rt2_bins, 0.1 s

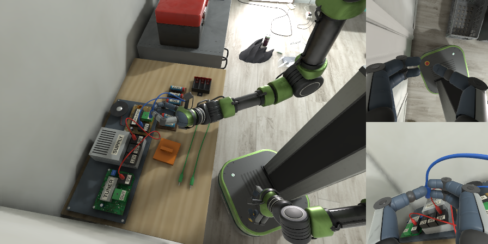R 554 -251 1040, 91 -34 22, -20 -84 -50, 2, tips 0 -8 127, 12 10 130, -12 12 132. L 281 98 742, 24 -11 -97, -43 -90 0, 21, tips 0 19 130, 12 -19 130, -12 -19 130. Base. Camera 550 135 1585, -13 -50 -86, -95 30 -3

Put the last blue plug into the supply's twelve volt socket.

0 136 137 126 118 137 129 255 128 128 128 128 128 128 128 128 128 128 128 128 128 128 128 211 128 128 128 128 128 128 128 128 128 128 128 128
